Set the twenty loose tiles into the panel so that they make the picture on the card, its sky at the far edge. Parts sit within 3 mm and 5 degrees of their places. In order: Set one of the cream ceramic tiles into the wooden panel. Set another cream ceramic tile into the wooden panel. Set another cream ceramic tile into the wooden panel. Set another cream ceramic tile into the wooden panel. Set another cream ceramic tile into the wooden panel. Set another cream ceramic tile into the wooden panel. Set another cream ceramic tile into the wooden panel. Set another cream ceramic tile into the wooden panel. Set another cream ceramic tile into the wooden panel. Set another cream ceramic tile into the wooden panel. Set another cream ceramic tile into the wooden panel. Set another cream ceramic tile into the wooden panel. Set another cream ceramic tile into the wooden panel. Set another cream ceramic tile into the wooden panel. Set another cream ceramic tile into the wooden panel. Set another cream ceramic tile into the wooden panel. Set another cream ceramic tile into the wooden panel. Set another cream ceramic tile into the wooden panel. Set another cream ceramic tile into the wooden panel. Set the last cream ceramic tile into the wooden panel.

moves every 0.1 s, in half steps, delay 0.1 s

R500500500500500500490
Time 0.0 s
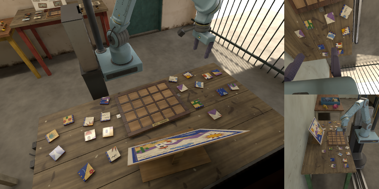C548 R563599408501600500462500593072e495521444

R503506499500508500500
R509518500499520502500
R520538501499540502500
R529558501500566500500
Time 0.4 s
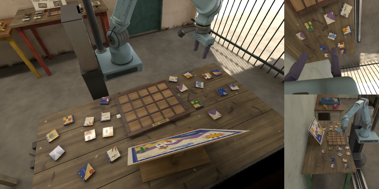C548 R565603408500600500478500598062e499522444

R535570502498580499500
R537576503498584499500
R537574503500584500500
R536574500500586500500
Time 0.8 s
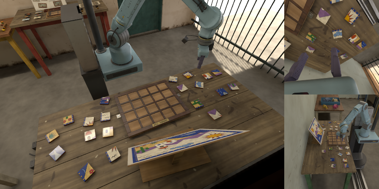C548 R572620409500600500540500592062e511529444

R538572501498584499500
R537574503498584499500
R535574502498584499500
R536572500498584499500
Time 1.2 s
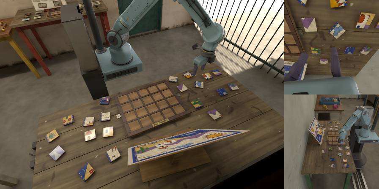C548 R580636409500600500587500549062e525539446

R538572501498584499500
R535570502500580500500
R530562502501572498500
R524548501499556497500
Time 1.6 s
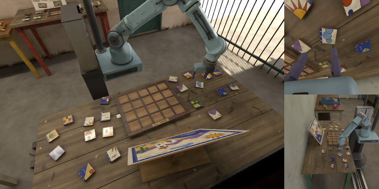C548 R588651409500600500599500490062e537552449

R515530501498536499500
R506516501500518500500
R503506499
hold
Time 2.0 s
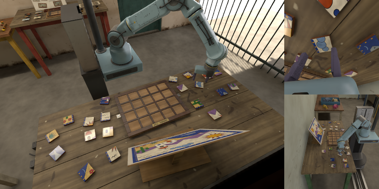C548 R590656409500600500596500472062e540556451

R500500500500500500500
hold
hold
R501512498
R501530494
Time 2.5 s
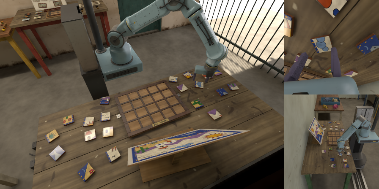C548 R591656409500600500596500472062e540557450

R501538494
R501534498
R500526500
R500516500500500500486
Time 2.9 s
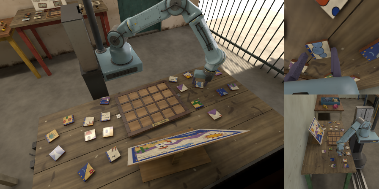C548 R591664408500600500596500472062e543561449

R500506500
hold
hold
hold
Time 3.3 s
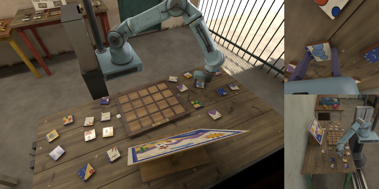C548 R591665408500600500596500472051e543562448

hold
R500484500500500500495
R498466499500498500500
R485454490500488500500
R466454478500474500500
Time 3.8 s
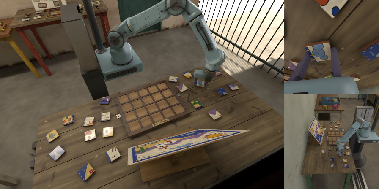C548 R590660408500600500597500474051e540557449

R436458458500450500500e447446455
R409466440502426501500
R399480430502418501500
R398494432502416501500
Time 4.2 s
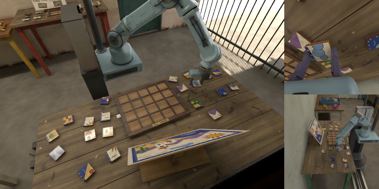C548 R574652398500600500598500518051e527546436

R396500431499414502500
R398500432500416500500
R397500434502416501500
R396498431502416501500
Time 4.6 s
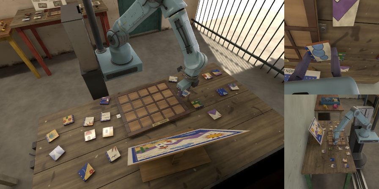C548 R552651383500600500567500574051e510541420

R397500434500416500500
R396500431500416500500
R399504435500420500500
R402510437500422500500
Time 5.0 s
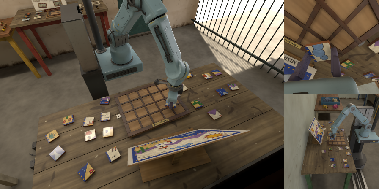C548 R529651368500600500510500600051e491541408

R419514447500434500500
R440514460500450500500
R466510478500472500500
R485506490500488500500
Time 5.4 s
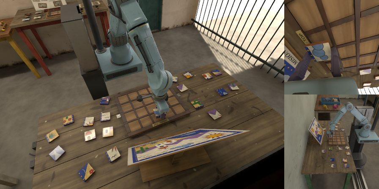C548 R513654357500600500465500594051e479543400

hold
hold
R500500500
hold
R500502500500498500500
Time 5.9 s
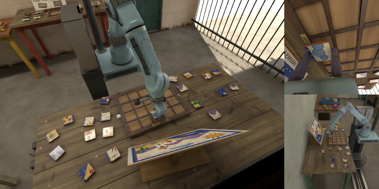C548 R512655357500600500462500593051e479544400

R502510505509498496500
R504520509516500490500
R503520504513502493500
R500516500
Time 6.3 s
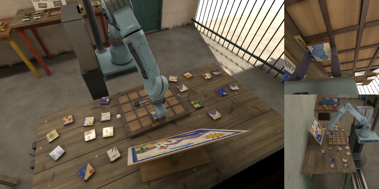C548 R512658358504600508462494592051e476547396

R499510497
R496504494498500499500
R497504496491500500500
R500506500483500503500
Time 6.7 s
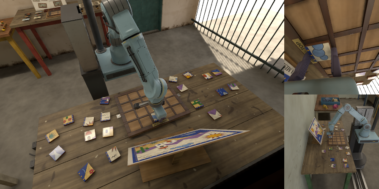C548 R512660357505600506462497592051e476548396

R500506500487500503500
R501502503496500500511
R499500502500500500500
hold
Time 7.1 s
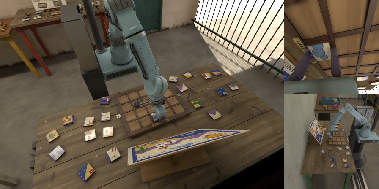C548 R512660358504600500462501592062e479547397

hold
hold
hold
R497484501500500504500
R500466500498500508500
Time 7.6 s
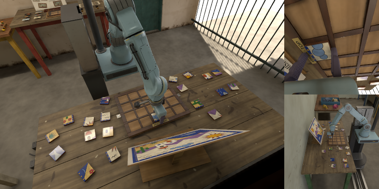C548 R512658358501600500462500592062e479546398

R517456502
R538458504
R570476504502498501500
R601492504e552522500
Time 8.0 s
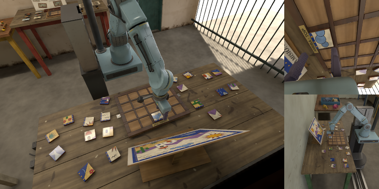C548 R520651358500600500461500592062e484543402

R615500507500498500500e562530498
R614502506
R615502507500498500500
R614502506
